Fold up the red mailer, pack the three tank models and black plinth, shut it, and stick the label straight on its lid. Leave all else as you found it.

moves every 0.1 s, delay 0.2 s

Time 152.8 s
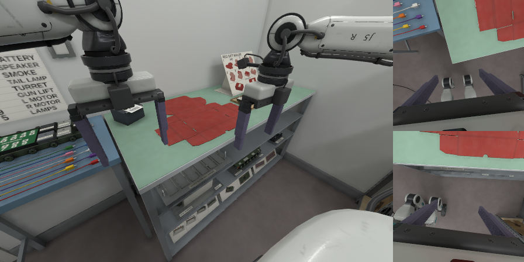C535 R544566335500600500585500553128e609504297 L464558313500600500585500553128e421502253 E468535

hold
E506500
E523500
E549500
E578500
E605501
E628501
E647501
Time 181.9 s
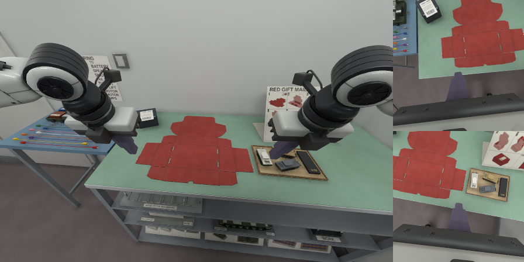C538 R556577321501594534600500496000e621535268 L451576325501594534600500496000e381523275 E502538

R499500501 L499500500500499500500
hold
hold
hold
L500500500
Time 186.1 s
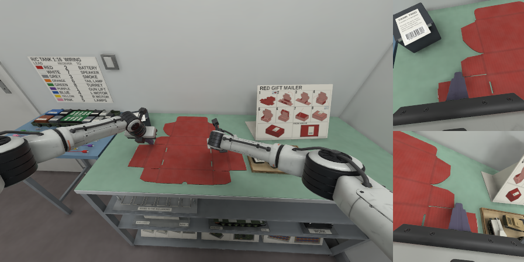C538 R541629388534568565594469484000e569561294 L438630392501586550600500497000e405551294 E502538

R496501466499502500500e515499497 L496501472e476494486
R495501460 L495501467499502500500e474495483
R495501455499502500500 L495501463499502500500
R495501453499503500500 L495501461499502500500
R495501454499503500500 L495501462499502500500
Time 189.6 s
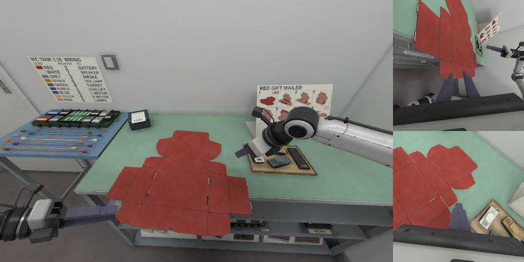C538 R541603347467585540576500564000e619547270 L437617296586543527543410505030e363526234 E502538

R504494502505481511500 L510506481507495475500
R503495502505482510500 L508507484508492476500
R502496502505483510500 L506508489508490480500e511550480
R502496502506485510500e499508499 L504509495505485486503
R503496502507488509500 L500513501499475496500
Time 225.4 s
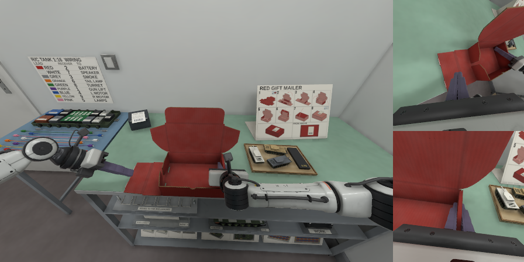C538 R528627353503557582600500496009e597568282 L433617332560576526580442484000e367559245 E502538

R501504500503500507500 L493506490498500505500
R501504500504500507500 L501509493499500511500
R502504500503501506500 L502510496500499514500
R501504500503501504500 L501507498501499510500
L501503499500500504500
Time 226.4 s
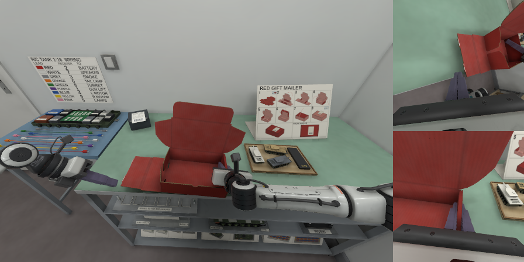C538 R528627353496557582599512496009e601569279 L422621325552583523586449489000e364553240 E502538

L525492502
R500504500503501499500 L520487501500500497500
R496503500504500498500 L516490500500501493500
R495503500504500497500 L509493501500501492500
R497503500503501495500 L505493503500501491510
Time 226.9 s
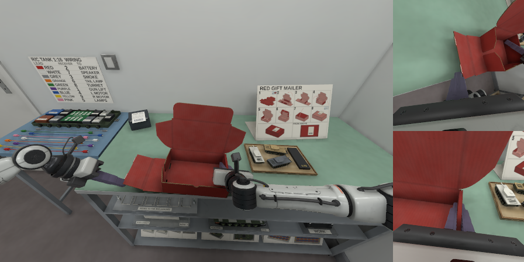C538 R529627353498558582600509496009e600569280 L432620325554581523584447490000e366556242 E502538

R497504501503501495500 L506492506499501492500
R498504502504500496500 L508492510499501493520
R499503503 L510491514499500495500
R499503504504500498500 L512490516499500497538
R499503505e495501503 L513488518
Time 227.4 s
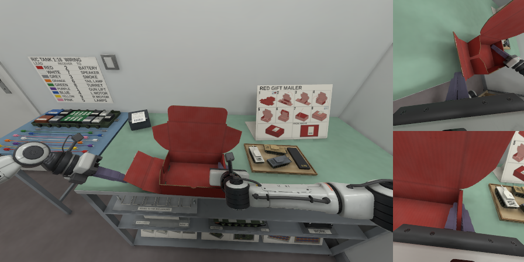C538 R528627353503558581600502495009e597569282 L435617328564574521577437489000e367559243 E502538

R499503505 L513487519499500502540
R499503506 L514486519500500504540
R500503507 L516485520501499506540
R501503507 L519485519501498508523
R501503506 L522484519502498509510
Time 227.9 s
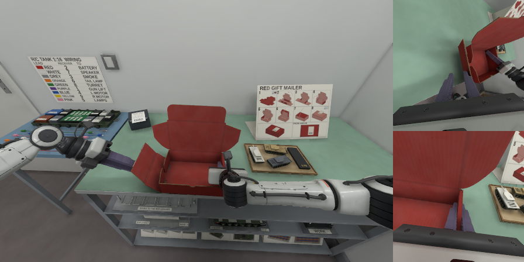C538 R528627354504558581600501495009e596568283 L442610337564574520577437489040e372565254 E502538

R501503506 L523487519504498511500
R501503506 L523491519506497512500
R501503506 L522498519510495512500
R501503505504500499500 L519504519513494512500
R501503505 L517506518515494512500
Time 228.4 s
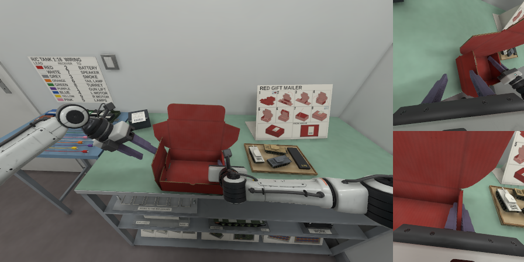C538 R528627356504558581600501495009e596568283 L454602347548583526587453489070e381566269 E502538

R500503505 L516507517517494512497
R500503504 L514506515519494512500
L513504513519494511496e512510506
L511503511518494509500
L510504509517495509500
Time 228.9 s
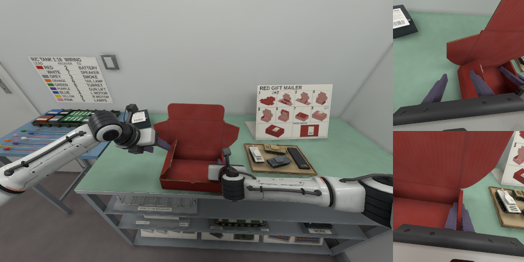C538 R529627358505558581600500494009e595568284 L463604356525580555597477489070e388569275 E502538

L509507506516495508497
L510508505515495507492
L508511503512496506500
L507514503508497505495
L505518502504499503500
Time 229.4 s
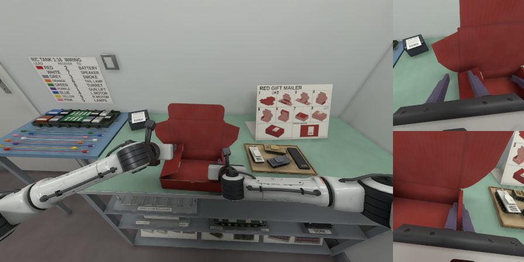C538 R529627358506558581600500493009e595568284 L469606359508561579600495494057e396577277 E502538

R499503502 L503522501
L501526500
L498526500499500500494e500505495
L496524500498500501500
L496521501496500501494
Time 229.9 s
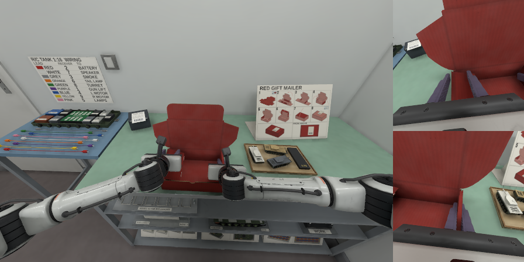C538 R528627358504558581600500495009e595567284 L472615360503555584600500496053e400584275 E502538

L496518501494500501500
L493515501493499501492
L488512501493499501500
L483509502494500501497
L479506502
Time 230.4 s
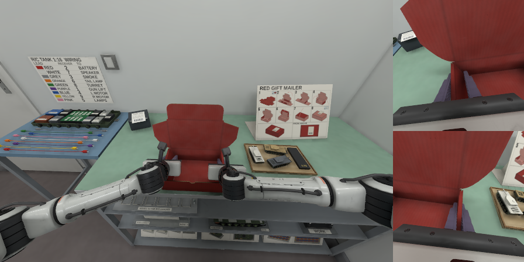C538 R528627358504558581600500495009e595567284 L470625360503561579600500496033e400584274 E502538

L475505502498498502494
hold
L483504504500497504471
L489504504
L495505503
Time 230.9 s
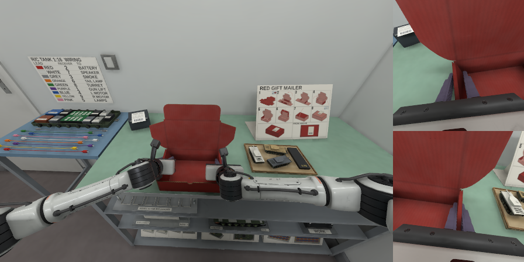C538 R525627358503558581600500496009e593568284 L467625359507564576600497493029e396582273 E502538

L503505502
L505505502e507501506
L504505501e505500504
hold
hold
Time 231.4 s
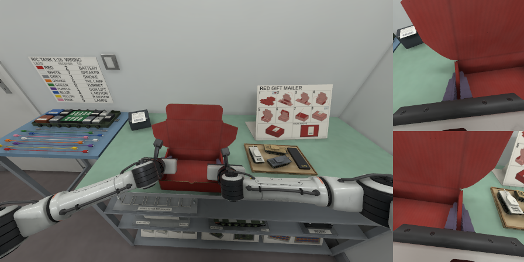C538 R527627358504558581600500495009e594568284 L467625360504564577600500495009e398582274 E502538

hold
L501508500502498500506
L501512500506498500500
L501515501509498500500
L501519500511499500506
L501521498509498499500
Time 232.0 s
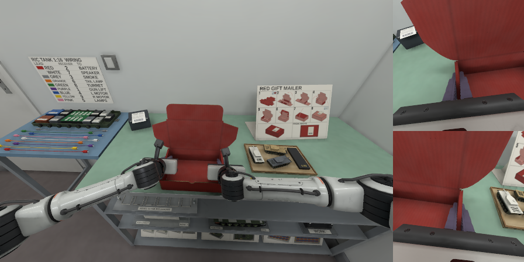C537 R528627358504558581600500495009e594568284 L467625361504561579600500495010e398584274 E502538

L501517497506498500506
L501518497506499500500
L501518497506499500510
L501518497507499500500
L500518497508498500500
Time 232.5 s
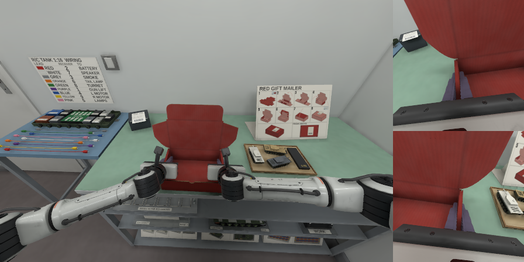C537 R528627358504558581600500495009e594568284 L467626362504556583600500495010e398585272 E502538

L499520497508498499500
L499522496507498499500
hold
hold
L500521495503498499500
